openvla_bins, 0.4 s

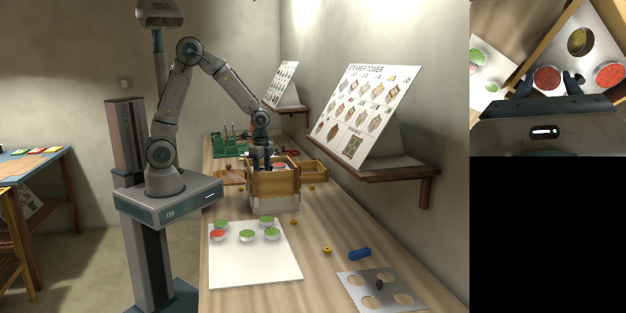R 111 66 1311, 6 95 30, 62 -27 73, 61. Base. Camera 615, -6 -95 -29

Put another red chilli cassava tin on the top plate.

127 122 126 128 128 128 161 128 128 128
